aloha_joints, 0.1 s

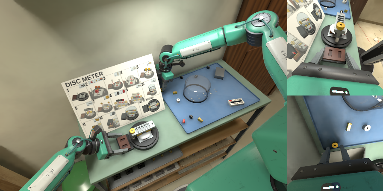R joints 105 25 -124 83 -66 59 142, 667 -124 46, 1 14 -99, -100 8 0, 35. L joints 80 68 -105 111 -41 45 -86, 480 210 28, -7 -82 -57, -100 8 0, 72. Torso joints 599. Base. Camera 109 242 763, 59 -26 -76, -48 -87 -7
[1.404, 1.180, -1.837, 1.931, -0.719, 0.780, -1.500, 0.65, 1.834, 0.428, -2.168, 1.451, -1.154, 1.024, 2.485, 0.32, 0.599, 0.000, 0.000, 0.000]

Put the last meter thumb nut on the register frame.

[1.404, 1.181, -1.837, 1.933, -0.719, 0.774, -1.497, 0.56, 1.818, 0.426, -2.174, 1.448, -1.163, 1.009, 2.486, 0.32, 0.599, 0.000, 0.000, 0.000]
